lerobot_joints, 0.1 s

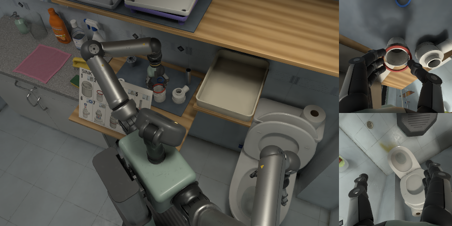R joints 1 140 25 126 -69 52 58, 369 -311 228, 0 0 -100, 0 100 0, 126, tips 0 -75 145, 23 74 147, 0 74 147, -23 74 147. L joints 10 129 -14 121 -68 41 -94, 332 461 110, -9 -14 -99, 84 -54 0, 54, tips 0 37 145, 23 -30 147, 0 -35 146, -23 -30 146. Torso joints 595. Base. Camera -128 -430 1339, 28 48 -83, 83 -56 -4
{"right_j1.pos": 1.2, "right_j2.pos": 140.0, "right_j3.pos": 25.2, "right_j4.pos": 126.2, "right_j5.pos": -69.3, "right_j6.pos": 52.3, "right_j7.pos": 57.8, "right_grip.pos": 100, "right_thumb_x.pos": 0.0, "right_thumb_y.pos": -75.3, "right_thumb_z.pos": 145.1, "right_index_x.pos": 23.0, "right_index_y.pos": 73.6, "right_index_z.pos": 146.7, "right_middle_x.pos": 0.0, "right_middle_y.pos": 73.6, "right_middle_z.pos": 146.7, "right_ring_x.pos": -23.0, "right_ring_y.pos": 73.6, "right_ring_z.pos": 146.7, "left_j1.pos": 9.6, "left_j2.pos": 128.8, "left_j3.pos": -13.6, "left_j4.pos": 120.7, "left_j5.pos": -67.6, "left_j6.pos": 41.1, "left_j7.pos": -93.8, "left_grip.pos": 43, "left_thumb_x.pos": 0.0, "left_thumb_y.pos": 36.8, "left_thumb_z.pos": 145.1, "left_index_x.pos": 23.0, "left_index_y.pos": -29.6, "left_index_z.pos": 146.5, "left_middle_x.pos": 0.0, "left_middle_y.pos": -34.7, "left_middle_z.pos": 146.3, "left_ring_x.pos": -23.0, "left_ring_y.pos": -30.0, "left_ring_z.pos": 146.4, "t1.pos": 594.7, "forward.pos": 0.0, "left.pos": 0.0, "turn_left.pos": 0.0}

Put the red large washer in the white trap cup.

{"right_j1.pos": 1.2, "right_j2.pos": 140.0, "right_j3.pos": 25.2, "right_j4.pos": 126.2, "right_j5.pos": -69.3, "right_j6.pos": 52.3, "right_j7.pos": 57.8, "right_grip.pos": 100, "right_thumb_x.pos": 0.0, "right_thumb_y.pos": -75.3, "right_thumb_z.pos": 145.1, "right_index_x.pos": 23.0, "right_index_y.pos": 73.6, "right_index_z.pos": 146.8, "right_middle_x.pos": 0.0, "right_middle_y.pos": 73.6, "right_middle_z.pos": 146.8, "right_ring_x.pos": -23.0, "right_ring_y.pos": 73.6, "right_ring_z.pos": 146.8, "left_j1.pos": 9.8, "left_j2.pos": 128.3, "left_j3.pos": -13.9, "left_j4.pos": 121.2, "left_j5.pos": -67.2, "left_j6.pos": 40.0, "left_j7.pos": -93.4, "left_grip.pos": 31, "left_thumb_x.pos": 0.0, "left_thumb_y.pos": 26.1, "left_thumb_z.pos": 143.5, "left_index_x.pos": 23.0, "left_index_y.pos": -25.9, "left_index_z.pos": 145.6, "left_middle_x.pos": 0.0, "left_middle_y.pos": -29.8, "left_middle_z.pos": 145.7, "left_ring_x.pos": -23.0, "left_ring_y.pos": -25.3, "left_ring_z.pos": 145.4, "t1.pos": 594.7, "forward.pos": 0.0, "left.pos": 0.1, "turn_left.pos": 0.0}
